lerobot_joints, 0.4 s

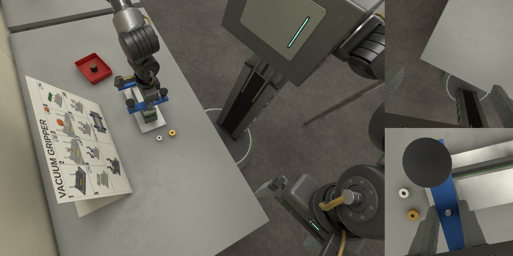R joints 93 24 -113 108 -69 -4 9, 475 -175 143, 0 0 -100, -27 -96 0, 25. L joints 138 33 -134 95 -74 37 141, 533 342 434, 0 0 -100, 0 -100 0, 110. Torso joints 842. Base. Camera 714 206 840, -38 -25 -89, -73 67 12
{"right_j1.pos": 93.1, "right_j2.pos": 23.9, "right_j3.pos": -112.7, "right_j4.pos": 108.0, "right_j5.pos": -68.6, "right_j6.pos": -3.8, "right_j7.pos": 8.6, "right_grip.pos": 23, "left_j1.pos": 137.7, "left_j2.pos": 33.2, "left_j3.pos": -133.5, "left_j4.pos": 94.6, "left_j5.pos": -74.0, "left_j6.pos": 37.1, "left_j7.pos": 141.5, "left_grip.pos": 100, "t1.pos": 842.2, "forward.pos": 0.0, "left.pos": 0.0, "turn_left.pos": 0.0}

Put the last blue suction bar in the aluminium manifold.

{"right_j1.pos": 92.3, "right_j2.pos": 23.8, "right_j3.pos": -112.9, "right_j4.pos": 107.4, "right_j5.pos": -68.2, "right_j6.pos": -4.4, "right_j7.pos": 8.1, "right_grip.pos": 14, "left_j1.pos": 137.7, "left_j2.pos": 33.2, "left_j3.pos": -133.5, "left_j4.pos": 94.6, "left_j5.pos": -74.0, "left_j6.pos": 37.1, "left_j7.pos": 141.5, "left_grip.pos": 100, "t1.pos": 842.3, "forward.pos": 0.0, "left.pos": 0.0, "turn_left.pos": 0.0}
